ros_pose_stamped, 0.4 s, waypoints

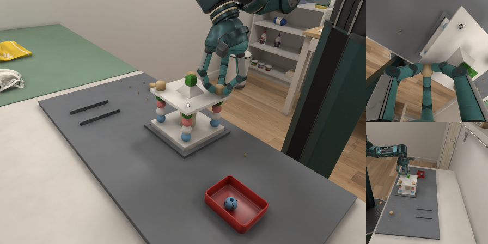R 330 261 155, 0 0 -100, 73 -68 0, 21, tips 0 -19 152, 16 9 151, -16 9 152. Base. Camera 425 835 429, -1 -83 -56, -100 -2 5
pose: {position: {x: 0.3297, y: 0.2611, z: 0.1547}, orientation: {x: 0.917, y: 0.399, z: -0.001, w: 0.001}}
gripper: {position: 0.0210}
thumb: {thumb_x: 0.0000, thumb_y: -0.0194, thumb_z: 0.1516}
index: {index_x: 0.0162, index_y: 0.0094, index_z: 0.1513}
middle: {middle_x: -0.0158, middle_y: 0.0091, middle_z: 0.1518}
base: {forward: 0.0000, left: 0.0000, turn_left: 0.000}

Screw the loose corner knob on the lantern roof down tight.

pose: {position: {x: 0.3300, y: 0.2610, z: 0.1553}, orientation: {x: 1.000, y: -0.003, z: -0.003, w: 0.001}}
gripper: {position: 0.0060}
thumb: {thumb_x: 0.0000, thumb_y: -0.0094, thumb_z: 0.1466}
index: {index_x: 0.0030, index_y: 0.0022, index_z: 0.1442}
middle: {middle_x: -0.0009, middle_y: 0.0012, middle_z: 0.1438}
base: {forward: 0.0001, left: 0.0000, turn_left: 0.000}
